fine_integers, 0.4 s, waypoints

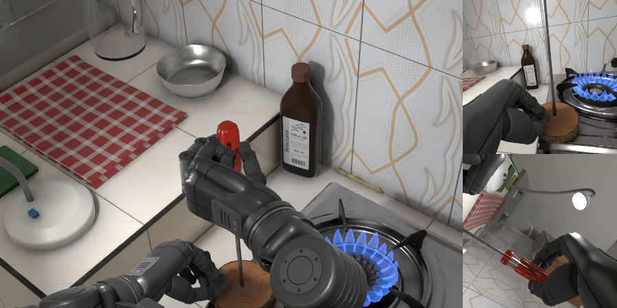R 713 143 279, 88 48 -3, -48 88 1, 17, tips 16 31 124, 24 63 126, 7 63 125, -10 43 56, -22 41 51. L 690 167 31, 49 -42 -76, -87 -32 -38, 0, tips 14 -42 123, 22 -51 126, 4 -50 125, -13 -51 122, -28 -53 109. Base. Camera 250 -223 812, 58 45 -67, 57 -82 -6
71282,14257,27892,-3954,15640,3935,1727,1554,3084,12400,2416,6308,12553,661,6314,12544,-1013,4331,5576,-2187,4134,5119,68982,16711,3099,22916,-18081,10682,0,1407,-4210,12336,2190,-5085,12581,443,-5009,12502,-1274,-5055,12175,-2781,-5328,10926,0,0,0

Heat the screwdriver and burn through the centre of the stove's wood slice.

71282,14257,27292,-3955,15607,3987,228,1643,5490,11501,2199,5044,12134,571,5017,11957,-1012,4331,5576,-2187,4134,5119,68983,16715,2700,22918,-18080,10679,0,1431,-4393,12282,2131,-4888,12488,443,-5005,12503,-1273,-5053,12174,-2781,-5328,10926,0,0,0
